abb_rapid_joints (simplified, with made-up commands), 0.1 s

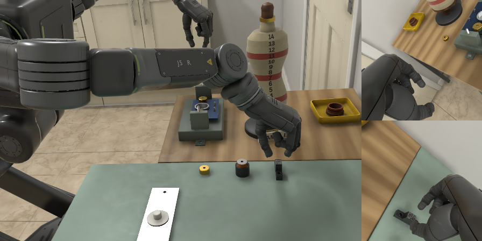R joints 109 43 -112 89 64 -52 61, 638 -232 57, 0 -1 -100, 100 -2 0, 11, tips 15 28 125, 15 65 125, 7 43 75, -10 40 66, -21 39 60. L joints 116 74 -101 126 82 -58 25, 446 244 139, 0 0 -100, -86 50 1, 17, tips 15 -24 125, 15 -69 125, 6 -43 74, -10 -40 66, -21 -39 60. Torso joints 185. Base. Camera 559 -919 518, -15 86 -48, 99 11 -10
T_ROB_R: MoveAbsJ [108.8,42.8,-112.3,89.0,64.3,-51.6,60.8], v10, fine, tool0;
T_ROB_R: g_MoveTo 11.4;
T_ROB_R: Set_thumb [15.3,27.9,124.8];
T_ROB_R: Set_index [15.2,65.3,125.1];
T_ROB_R: Set_middle [6.6,43.3,74.7];
T_ROB_R: Set_ring [-9.6,40.3,66.0];
T_ROB_R: Set_little [-21.2,39.2,59.5];
T_ROB_L: MoveAbsJ [116.3,74.4,-101.0,126.4,81.8,-57.8,25.5], v10, fine, tool0;
T_ROB_L: g_MoveTo 17.1;
T_ROB_L: Set_thumb [15.1,-24.2,124.7];
T_ROB_L: Set_index [15.5,-69.1,125.4];
T_ROB_L: Set_middle [5.9,-43.4,73.8];
T_ROB_L: Set_ring [-9.5,-40.5,66.4];
T_ROB_L: Set_little [-21.0,-38.8,60.0];
Set_torso [185.0];
Set_base [0.0,0.0,0.0];

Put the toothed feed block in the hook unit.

T_ROB_R: MoveAbsJ [107.9,42.5,-112.4,88.7,63.4,-51.1,61.4], v40, fine, tool0;
T_ROB_R: g_MoveTo 11.6;
T_ROB_R: Set_thumb [15.5,27.8,124.8];
T_ROB_R: Set_index [15.1,65.7,126.0];
T_ROB_R: Set_ring [-9.7,40.4,66.3];
T_ROB_R: Set_little [-21.0,39.3,59.6];
T_ROB_L: g_MoveTo 16.5;
T_ROB_L: Set_thumb [15.8,-24.3,124.7];
T_ROB_L: Set_index [15.3,-68.7,125.3];
T_ROB_L: Set_middle [6.2,-43.2,73.6];
T_ROB_L: Set_ring [-9.6,-40.1,65.8];
T_ROB_L: Set_little [-21.3,-39.2,59.4];
